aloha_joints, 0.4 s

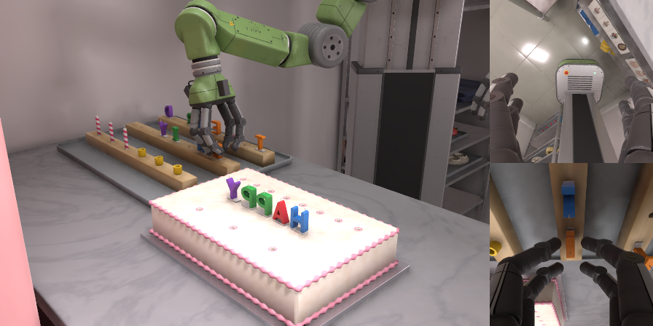R joints 60 -11 34 86 137 145 -66, 313 -473 65, 18 18 -97, -69 72 0, 23, tips 18 -20 147, 18 20 147, -18 19 147, -18 -19 147. L joints -20 -44 86 71 120 148 -130, 378 87 159, 0 0 -100, 0 -100 0, 126, tips 18 74 147, 18 -74 147, -18 -74 147, -18 74 147. Torso joints 814. Base. Camera 1308 -376 414, -93 -5 -36, -4 100 -1
[-0.355, -0.771, 1.495, 1.240, 2.095, 2.578, -2.262, 1.00, 0.018, 0.074, 0.147, 0.018, -0.074, 0.147, -0.018, -0.074, 0.147, -0.018, 0.074, 0.147, 1.044, -0.183, 0.585, 1.497, 2.398, 2.538, -1.160, 0.19, 0.018, -0.020, 0.147, 0.018, 0.020, 0.147, -0.018, 0.019, 0.147, -0.018, -0.019, 0.147, 0.814, 0.000, 0.000, 0.000]

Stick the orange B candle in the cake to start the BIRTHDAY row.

[-0.355, -0.770, 1.495, 1.239, 2.095, 2.578, -2.262, 1.00, 0.018, 0.074, 0.147, 0.018, -0.074, 0.147, -0.018, -0.074, 0.147, -0.018, 0.074, 0.147, 1.044, -0.184, 0.585, 1.497, 2.398, 2.537, -1.160, 0.04, 0.018, -0.009, 0.147, 0.018, 0.011, 0.147, -0.018, 0.019, 0.147, -0.018, -0.019, 0.147, 0.814, 0.000, 0.000, 0.000]
